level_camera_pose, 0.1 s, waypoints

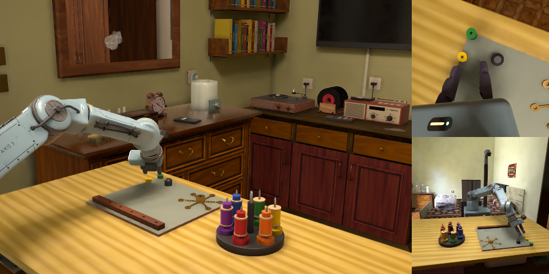R -153 467 1383, 11 79 60, 99 -2 -16, 37. Base. Camera 527, 0 25 97, 100 -1 0
R462617596511579560599498484037 B500500500

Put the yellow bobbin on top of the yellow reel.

R457618601511579561599498484037
